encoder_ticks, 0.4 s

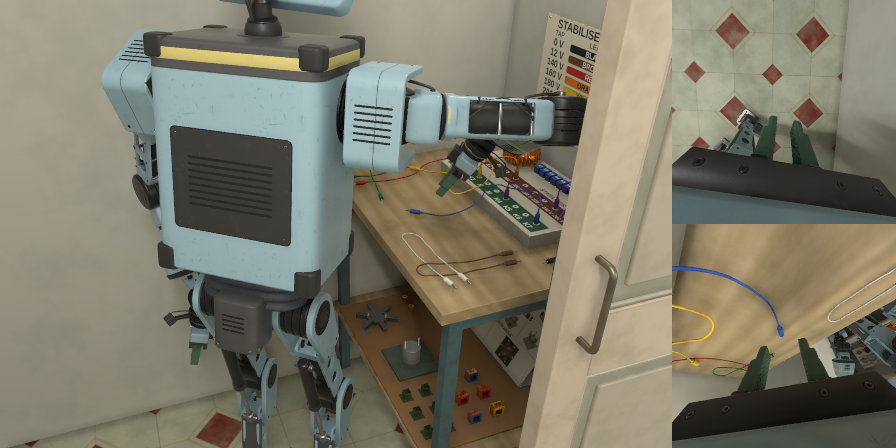R joints 90 68 -105 102 -65 53 -75, 398 -297 915, -3 53 -84, -100 -6 0, 40. L joints 31 25 -123 62 29 -41 33, 34 288 474, -15 21 -97, 88 47 -4, 20. Torso joints 508. Base. Camera -1054 -537 1682, 80 30 -52, 34 -94 -2
3071,2820,848,3203,1310,2655,1198,40,2401,2331,645,2759,2381,1584,2427,20,508,0,0,2048

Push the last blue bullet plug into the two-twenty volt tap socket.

2864,2743,960,3076,1633,2591,891,40,2403,2333,646,2763,2378,1581,2428,20,507,0,0,2048
